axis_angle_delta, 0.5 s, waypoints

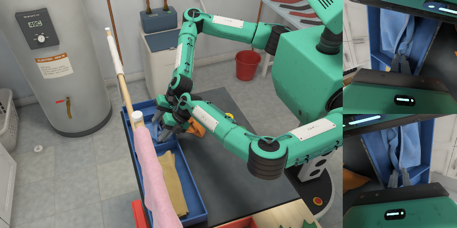R 691 -153 38, 59 -1 -81, 81 1 59, 13. L 694 -42 39, 60 -1 -80, -80 0 -60, 8. Base. Camera 828 675 923, -17 -68 -71, -96 29 -5

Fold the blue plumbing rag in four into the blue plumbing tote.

right position: -1.6 0.0 1.4; rotation: -0.01 1.00 0.00 3.8; gripper: 1.6
left position: -1.6 0.0 1.4; rotation: 0.00 1.00 0.00 4.1; gripper: 1.7
base: 0.0 0.0 0.0
